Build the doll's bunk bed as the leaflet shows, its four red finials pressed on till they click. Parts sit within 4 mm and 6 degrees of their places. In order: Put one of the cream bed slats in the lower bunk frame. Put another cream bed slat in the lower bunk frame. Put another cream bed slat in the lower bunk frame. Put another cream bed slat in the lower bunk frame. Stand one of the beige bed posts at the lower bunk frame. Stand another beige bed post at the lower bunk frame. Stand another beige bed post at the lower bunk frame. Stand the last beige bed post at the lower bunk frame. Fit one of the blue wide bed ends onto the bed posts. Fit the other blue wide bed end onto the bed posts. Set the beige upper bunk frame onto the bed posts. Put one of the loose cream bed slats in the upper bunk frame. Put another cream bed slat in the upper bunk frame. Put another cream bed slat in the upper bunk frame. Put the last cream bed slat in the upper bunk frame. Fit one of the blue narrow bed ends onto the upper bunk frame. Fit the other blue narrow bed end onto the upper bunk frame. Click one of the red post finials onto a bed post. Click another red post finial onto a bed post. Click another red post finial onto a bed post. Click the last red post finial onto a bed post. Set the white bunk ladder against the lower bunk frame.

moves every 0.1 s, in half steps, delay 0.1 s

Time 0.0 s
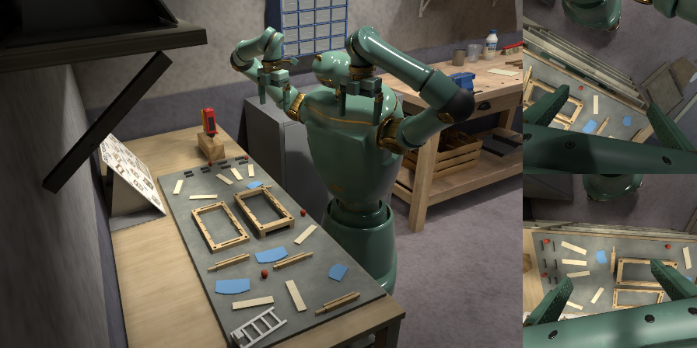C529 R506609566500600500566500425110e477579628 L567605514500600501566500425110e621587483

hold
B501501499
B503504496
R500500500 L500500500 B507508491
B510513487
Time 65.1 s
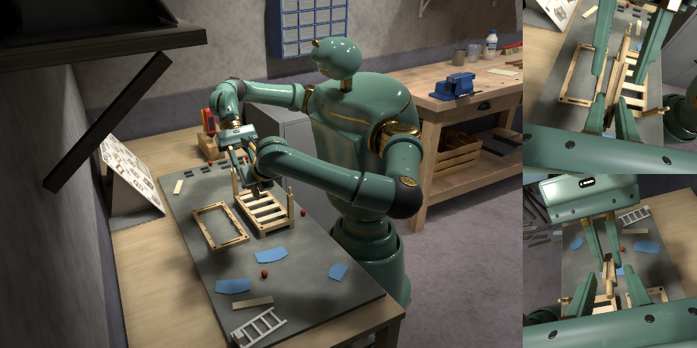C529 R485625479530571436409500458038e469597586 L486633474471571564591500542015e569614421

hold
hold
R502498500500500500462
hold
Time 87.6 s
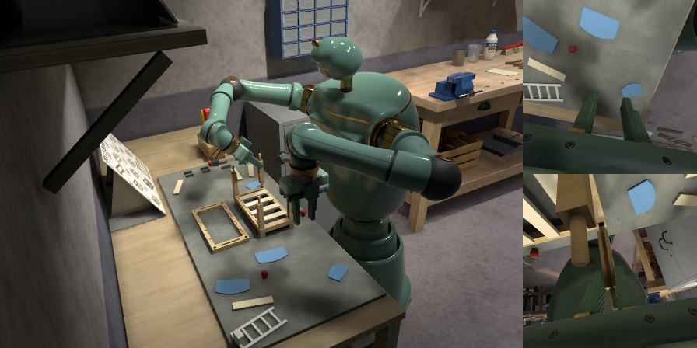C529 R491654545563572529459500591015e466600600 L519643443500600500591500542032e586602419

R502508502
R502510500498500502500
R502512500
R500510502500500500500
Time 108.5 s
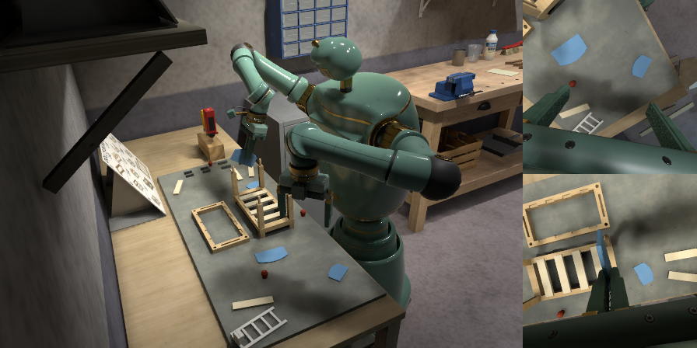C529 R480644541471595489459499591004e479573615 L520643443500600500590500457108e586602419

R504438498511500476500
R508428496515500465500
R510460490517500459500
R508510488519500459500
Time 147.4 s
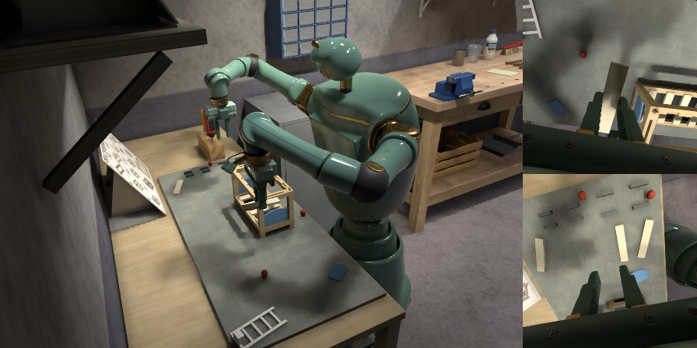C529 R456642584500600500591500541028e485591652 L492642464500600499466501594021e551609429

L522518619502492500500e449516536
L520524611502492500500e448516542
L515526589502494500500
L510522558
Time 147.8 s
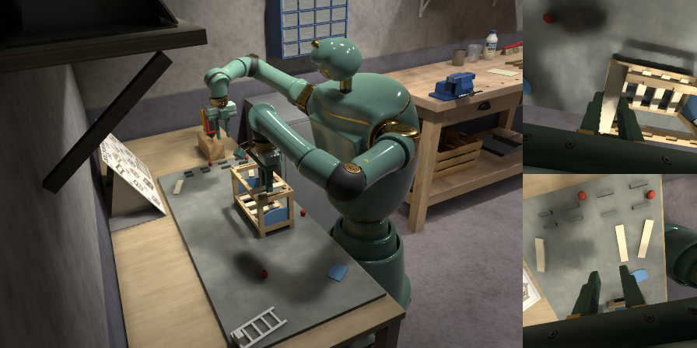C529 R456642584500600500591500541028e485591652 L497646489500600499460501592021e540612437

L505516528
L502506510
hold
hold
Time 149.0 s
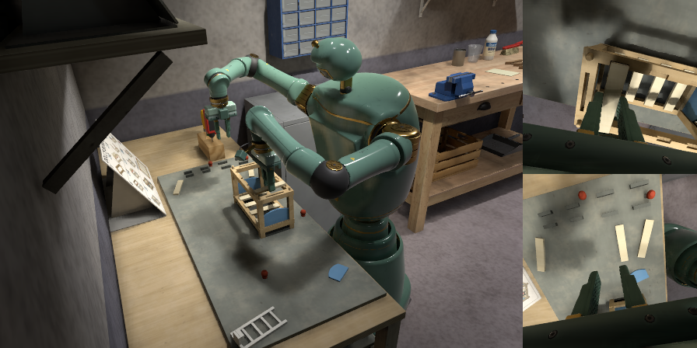C529 R456642584500600499591500541028e485591652 L498651497507600495458507591021e534613443

L504504498
L504506500
hold
L502502500500500500500
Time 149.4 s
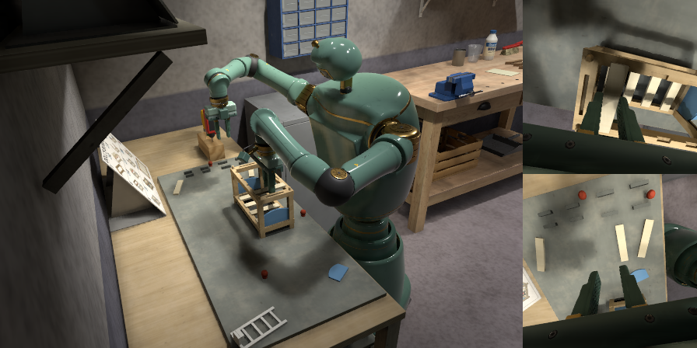C529 R456642584500600499591500541028e485591652 L498652497500600500458501591021e536617441

hold
hold
R500500500500500500510 L502502502500500500514
L502502502500500500506
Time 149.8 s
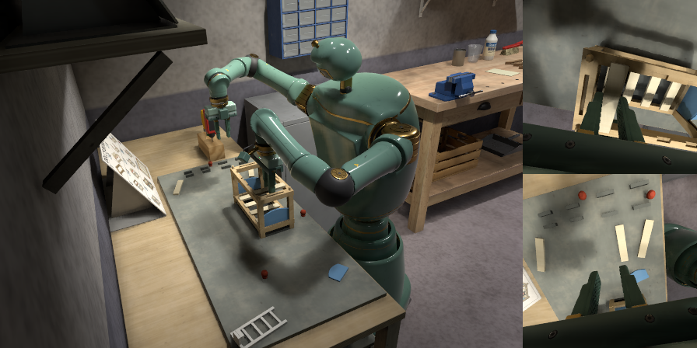C529 R456642584500600499591500541028e485591652 L498652497500600500458500591021e537617440

hold
hold
hold
hold
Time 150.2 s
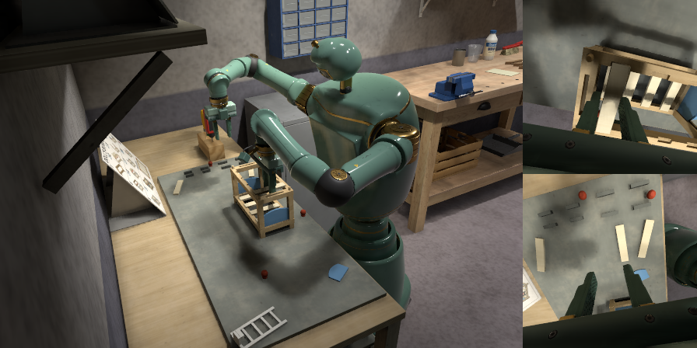C529 R455642584500600499591500541038e484591651 L498653497500600500458500591027e537618440

R502502500 L500496500
R506520502 L500488498
R514544503500502500500 L504480494
R520576505 L509474478
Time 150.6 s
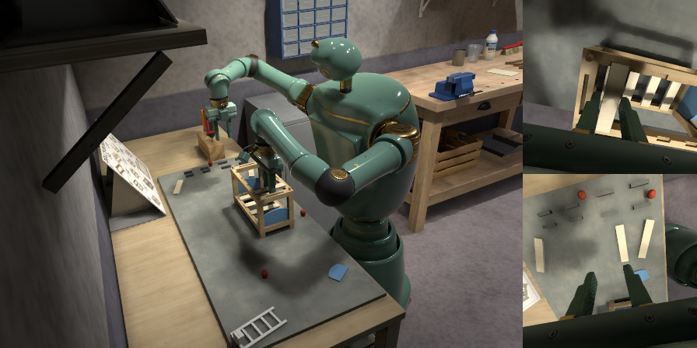C529 R456644584500600500591500541038e484592652 L498652497500600500458500591027e537617441

R526602507500502500500 L518472457
R530612507500504500500 L529478429
R528604505e494536504 L537486409
R520576503 L540490398
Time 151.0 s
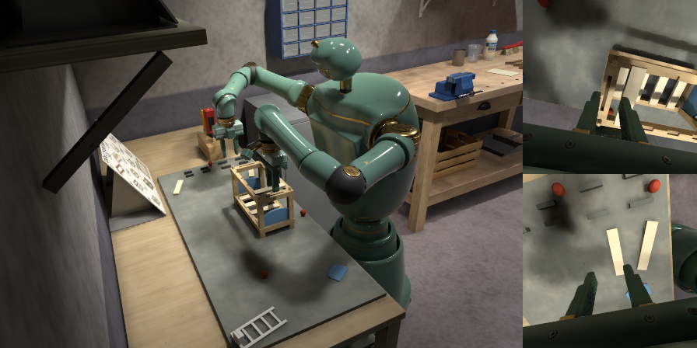C529 R461665586500600500592500539038e483601655 L501646488500600500458500591027e544613434

R512548504 L542492396e586498453
R506520502 L542492400
R502504500 L542494400
L542492400
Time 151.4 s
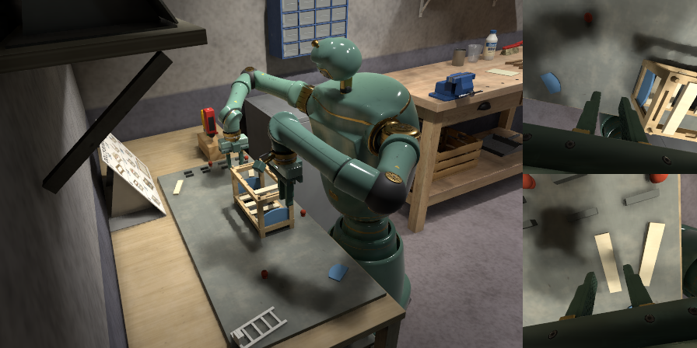C529 R464677586500600500592500539038e482605655 L510645466500600501458500591027e564612423

L539492407
L529494429
R500500502 L520498451
L509498478
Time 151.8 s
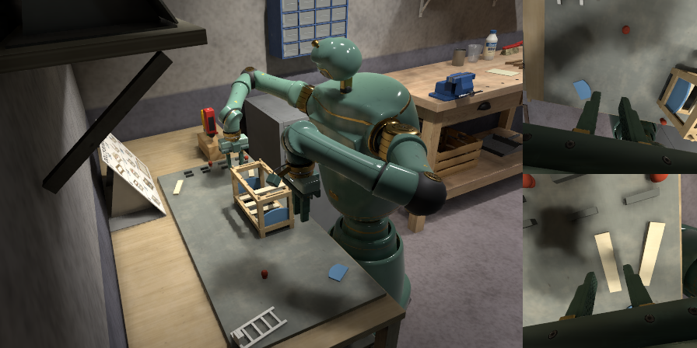C529 R464677586500600500592500539038e482605655 L518643446500600501458499591027e581611418

hold
hold
hold
hold
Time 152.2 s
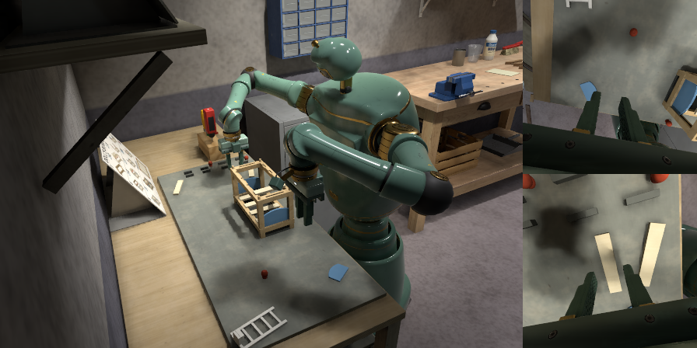C529 R464677586500600500592500539038e483605655 L519643443500600500458500591027e583610418

R500512500502502502500
R500526500e494518496
R500530500502502500500e492524494
R500528502e494514494
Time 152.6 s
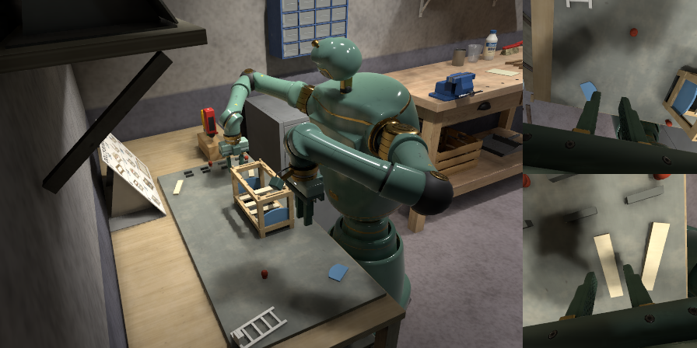C529 R463681586499600501593500538038e482607654 L519643443500600500458500591027e583610418

R500520502
R502512500
hold
hold
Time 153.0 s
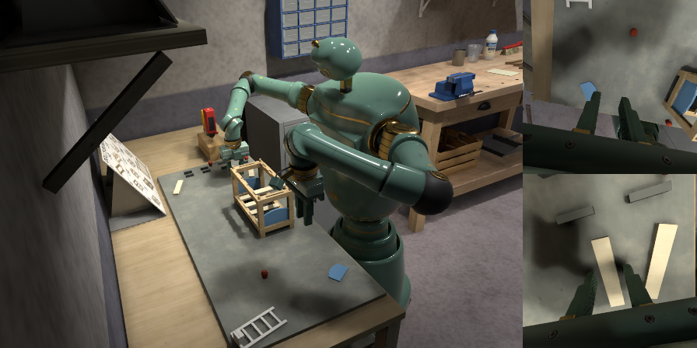C529 R464685586500600501593500537038e481609653 L519643443500600500458500591027e583610418

hold
hold
R500500502500500500462
hold
hold
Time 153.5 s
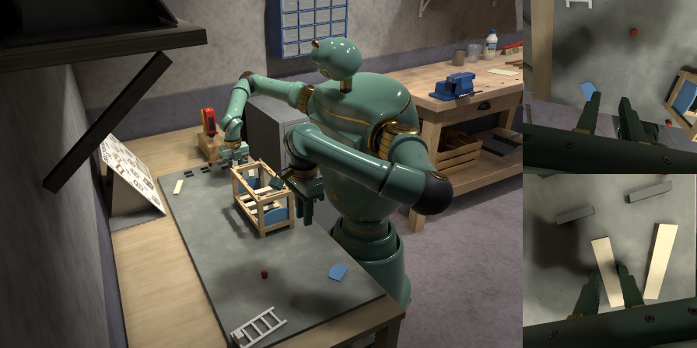C529 R463685586500600501593500537021e481609653 L519643443500600500458500591027e583610418

hold
R500492500
R502482500
R504462494500492500500
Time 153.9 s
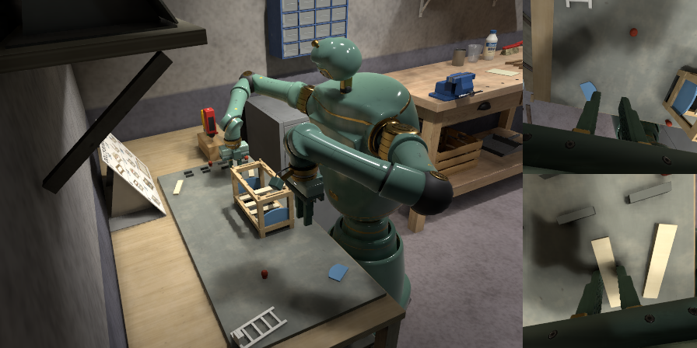C529 R463684586500600501593500537021e481609654 L519643443500600500458500591027e583610418

R505438486500480500500
R509418474500464500500
R513404464500450498500
R516396457500440498500
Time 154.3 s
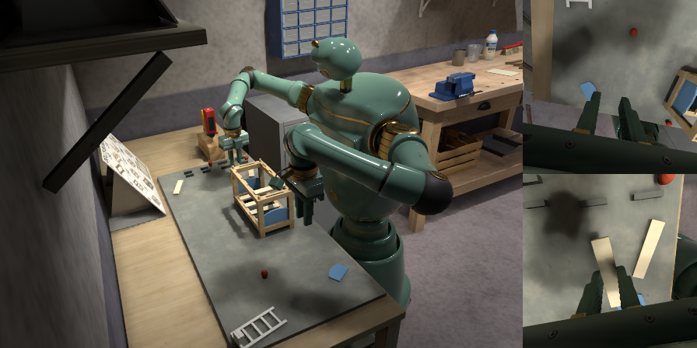C529 R465669582499600501583500556021e481604653 L519643443500600500458500591027e583610418

R516396455500436498500e495438462
R518402451500434498500e496434458
R520412443500436500500
R525436429500436500500
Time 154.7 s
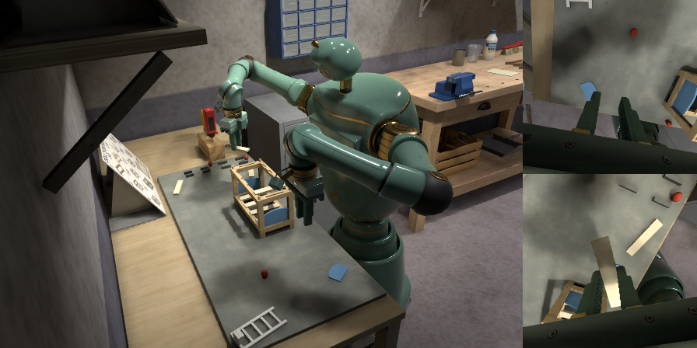C529 R469647572500600501547499588021e480591645 L519643443500600500458500591027e583610418

R533466411500436498500
R536492399498436498500
R538506395498436500500
R536516397496438500500
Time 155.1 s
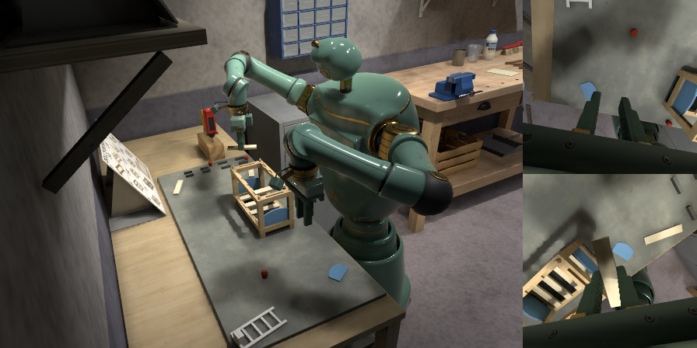C529 R476641552500600501499499600021e476582627 L519643443500600500458500591027e583610418

R534526401496442498500 L502498500
R527530425498454498500
R516526457498472500500
R507518480498488500500
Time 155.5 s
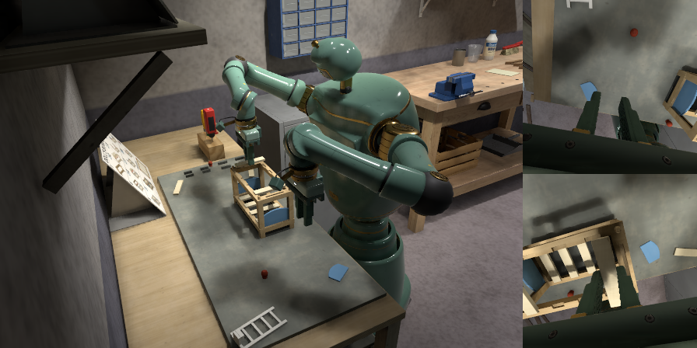C529 R483646533500600501461499592021e472583606 L519643443500600500458500591027e583610418

hold
hold
hold
R500506502494500494500
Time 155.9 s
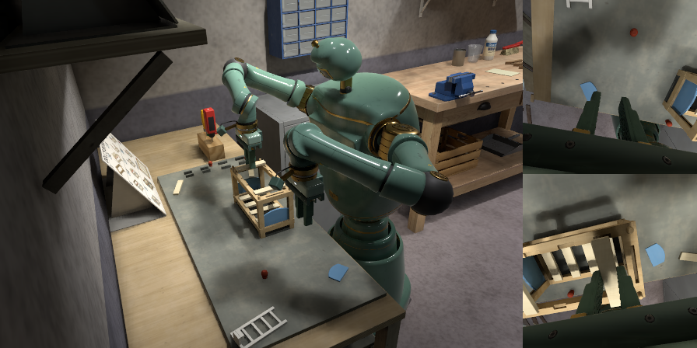C529 R483648532500600500458500591021e471584603 L519643443500600500458500591027e583610418

R500512502490502488500
R500510502492502490500
R502506500
R500502500
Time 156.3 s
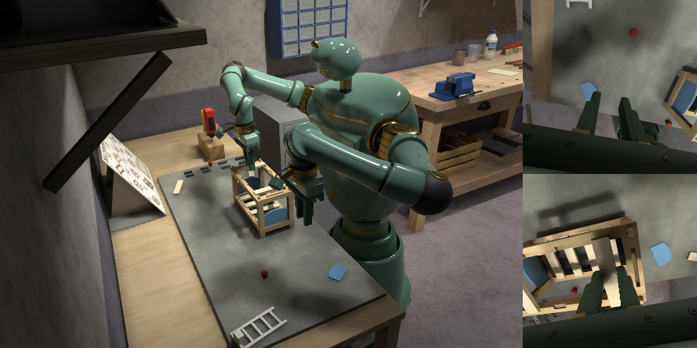C529 R483650532507600495459507591021e470587606 L519643443500600500458500591027e583610418

R498502502500500502500
R498502502504500508500
R500504500510500512500
R502506500508500510500
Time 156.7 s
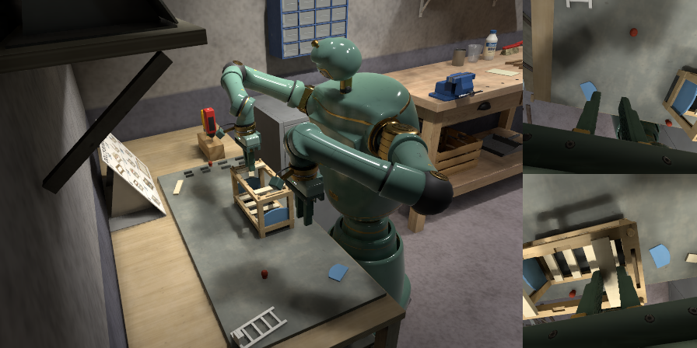C529 R483651532503600497459504591021e470587606 L519643443500600500458500591027e583610418

R502506500
hold
hold
hold
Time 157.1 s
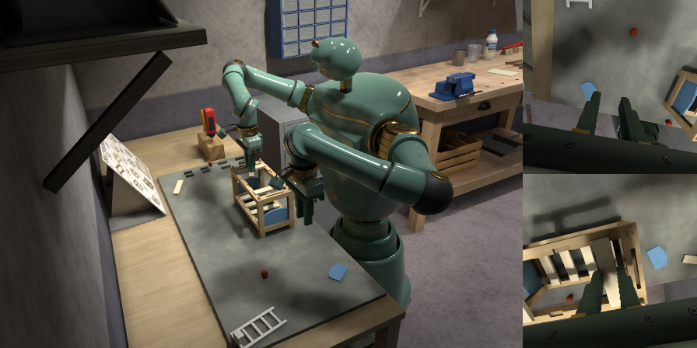C529 R483651532499600500459500591021e471585603 L519643443500600500458500591027e583610418

R500500500500500500500
hold
hold
hold
R502500500500500500515
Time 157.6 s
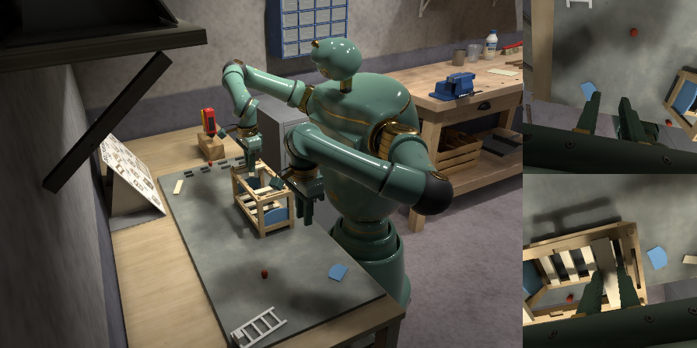C529 R483651532499600500459500591021e471585603 L519643443500600500458500591027e583610418

R502500500500500500506
hold
R500498502
hold
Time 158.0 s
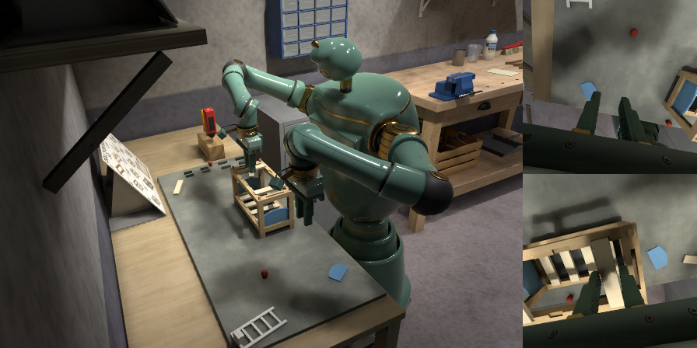C529 R483651532499600500459500591027e471585603 L519643443500600500458500591027e583610418

R500490502
R500480506498498502500
R499476530498486502500
R498476560500472500500
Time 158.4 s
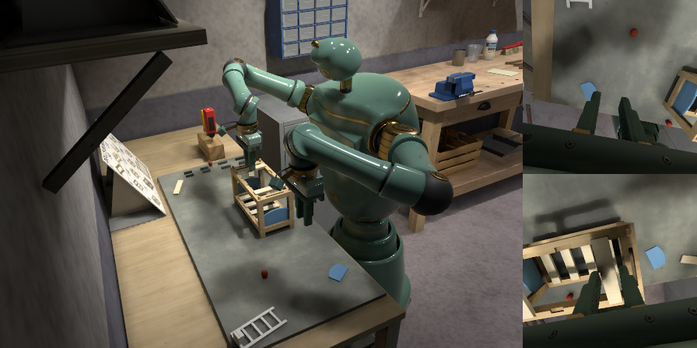C529 R483648533498600499457500590027e471584604 L519643443500600500458500591027e583610418

R493484590502460500500
R492492612502450500500
R493498622502444500500
R493502622502444500500
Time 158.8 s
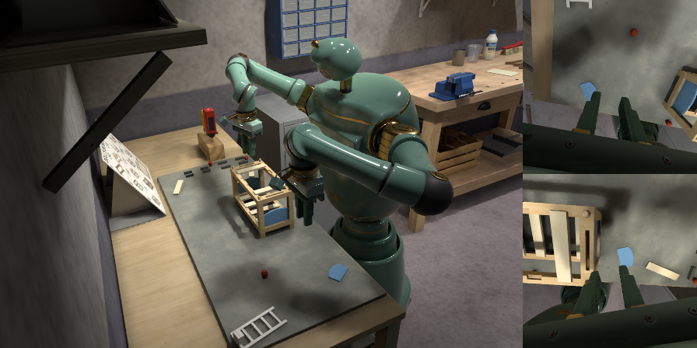C529 R481646554498600498430500571027e474584624 L519643443500600500458500591027e583610418

R494518612504444500500
R496542600504442500500
R495568586504442500500
R495590574502444500500e530558563
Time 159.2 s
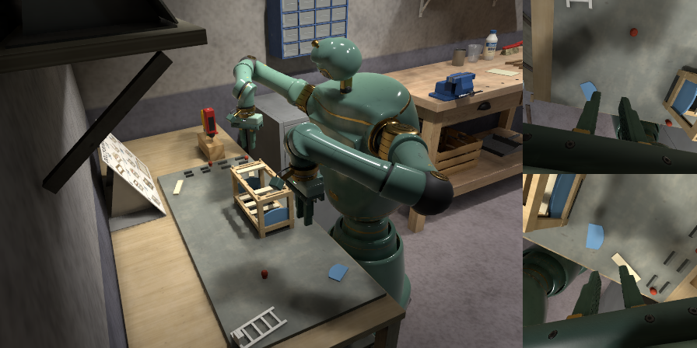C529 R479652577499600499406499535027e482592649 L519643443500600500458500591027e583610418

R496598562502446500500e528558555
R496598558502450500500e526568547
R498578544502464500500e521562533 Le498502500
R499548524502480500500e511534514
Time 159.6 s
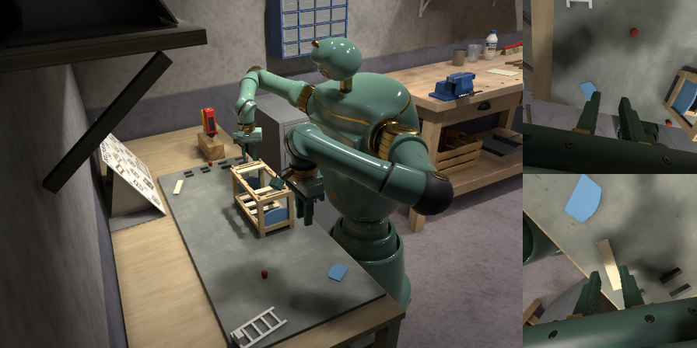C529 R478673591500600499400500497027e489606662 L519643443500600500458500591027e583610418

R500522510502492502500
hold
R500500500500500500500 L500500500
hold
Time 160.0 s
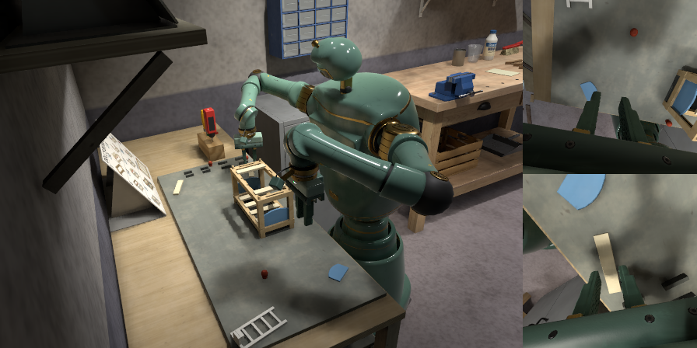C529 R478678593499600500400499491027e490611664 L519643443500600500458500591027e583610418

R500500500500500500511
R502510500
R504524500
R504530502502502498500
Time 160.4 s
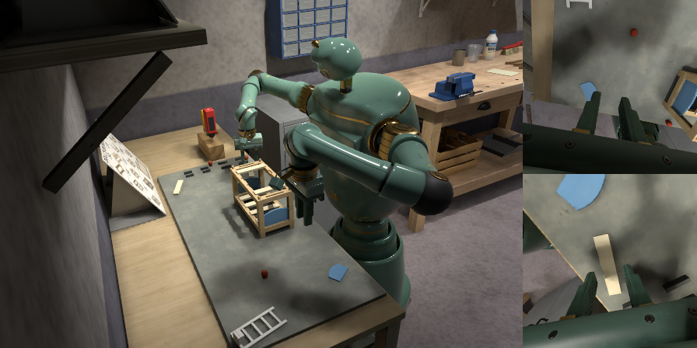C529 R478679592499600500400499491038e490611663 L519643443500600500458500591027e583610418

R502528502
R502522500500500500500
R502512500e500512500
R502506500e502512506
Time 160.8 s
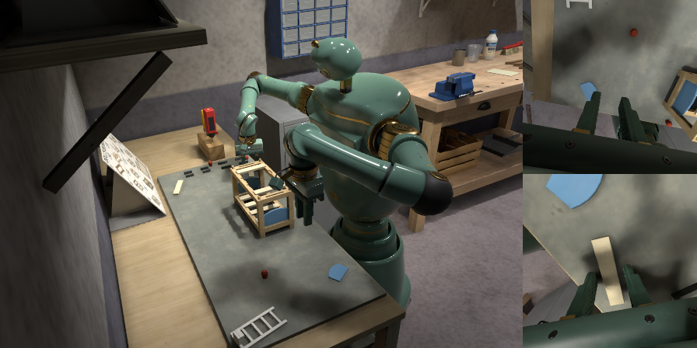C529 R478685592500600500400500491038e488612662 L519643443500600500458500591027e583610418

hold
hold
R500498500
R500498500500500500462
hold
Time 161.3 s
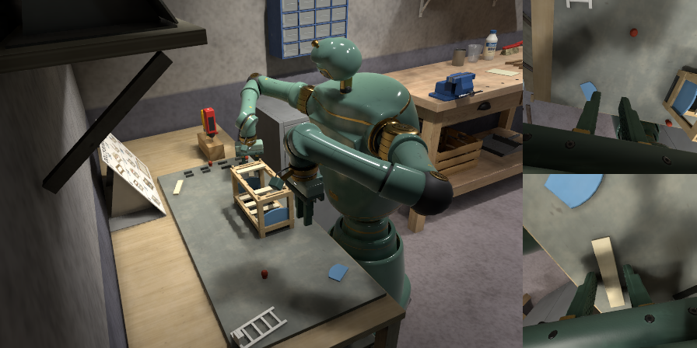C529 R478686592500600500400500491038e488614663 L519643443500600500458500591027e583610418

hold
hold
hold
R502490500
R502478500
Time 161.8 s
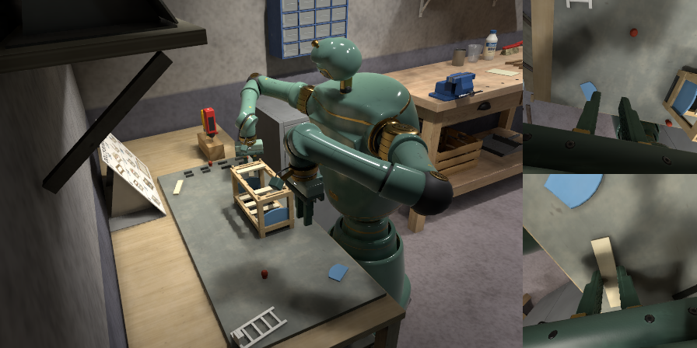C529 R478686592500600500400500491021e488614663 L519643443500600500458500591027e583610418

R502456492500508500500
R503434480500516500500
R505416464500526500500
R506404450500536500500
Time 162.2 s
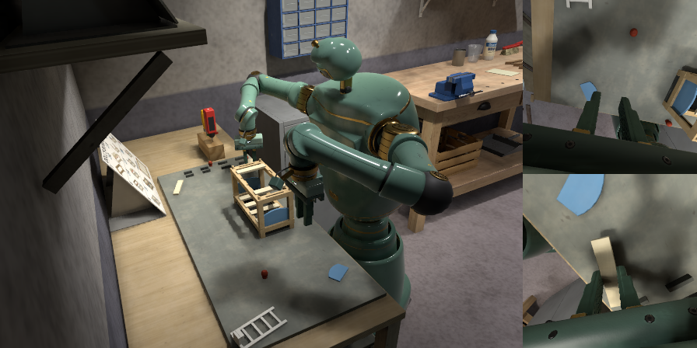C529 R479676590500600500400500497021e488611662 L519643443500600500458500591027e583610418

R508402446500542500500
R508402444500542500500e472438447
R510404440500542498500
R510412434500544498500
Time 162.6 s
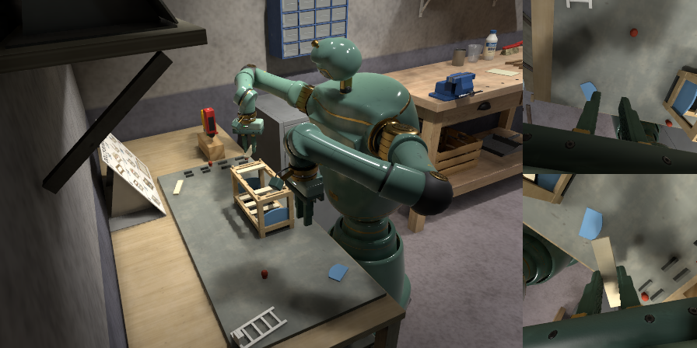C529 R480655579499600500404499527021e481600652 L519643443500600500458500591027e583611418

R511440420500544500500
R512468403498544500500
R514486391498542500500
R516498385498542500500
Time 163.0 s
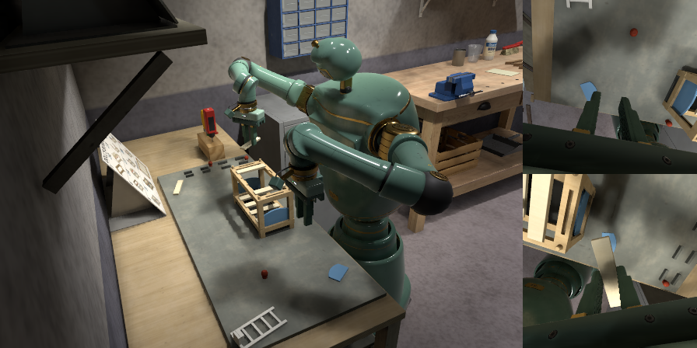C529 R483641561500600501418500557021e475590634 L519643443500600500458500591027e583611418

R516508383498544500500
R514514387498544500500
R514522393498542502500
R514528399498538502500
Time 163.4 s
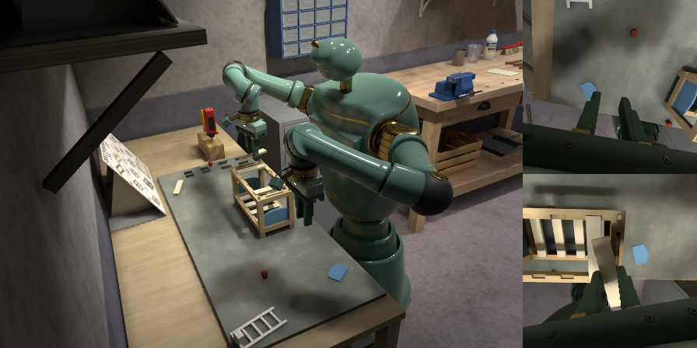C529 R486642537500600501440499580021e470588608 L519643443500600500458500591027e583611418

R511526428498526500500
R507520462498514500500
R501512486
R500504496498502500500
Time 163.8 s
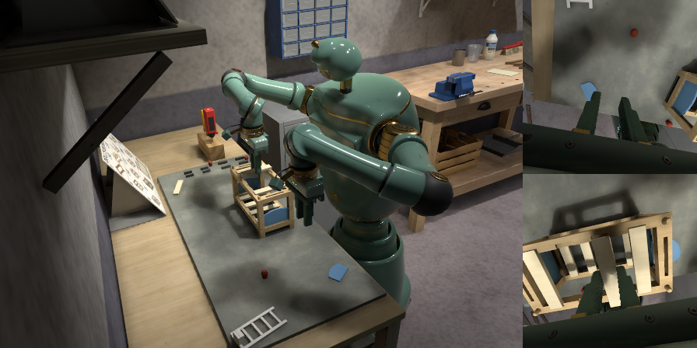C529 R488647521500600501458499591021e470591591 L519643443500600500458500591027e583611418

hold
hold
R504504502494500494500
R504510502489498486500
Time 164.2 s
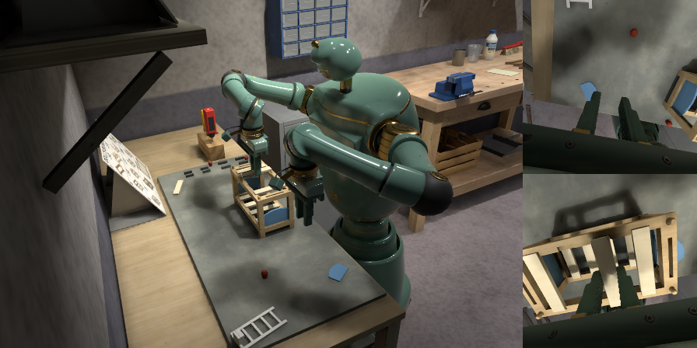C529 R488648520500600500459500591021e470592591 L519643443500600500458500591027e583611418

R502510502
R502506500498500496500
R500502500
R498502502500500502500
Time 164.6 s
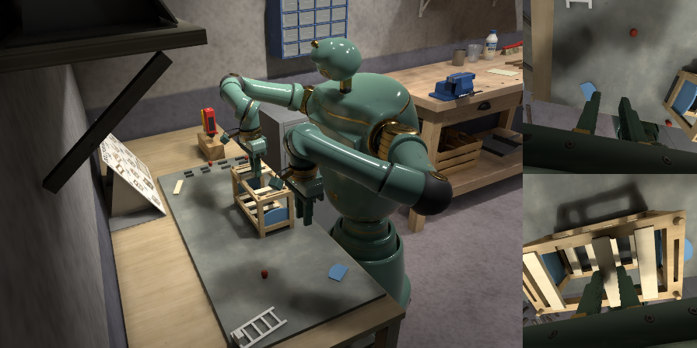C529 R489650520507600495458507591021e468596594 L519643443500600500458500591027e583611418

R498502502506500508500
R500504502510500512500
R502504500506500510500
R502504500
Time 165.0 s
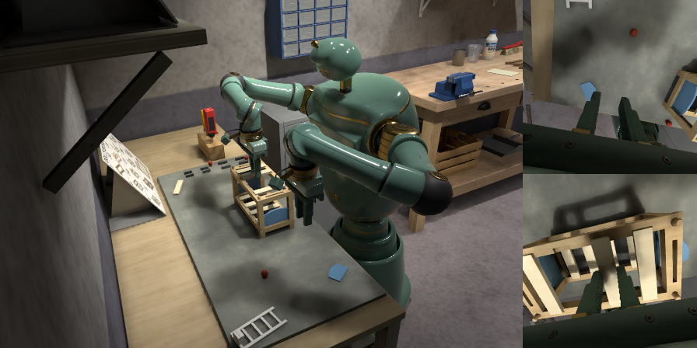C529 R488651521502600499458502591021e469594592 L519643443500600500458500591027e583611418

hold
R502502500
R502502500
hold
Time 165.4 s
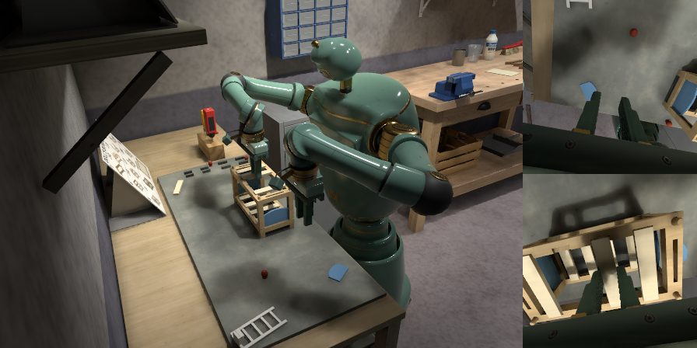C529 R488651520501600500458500591021e469594591 L519643443500600500458500591027e583611418

R500498500500500500500
hold
hold
R502500502
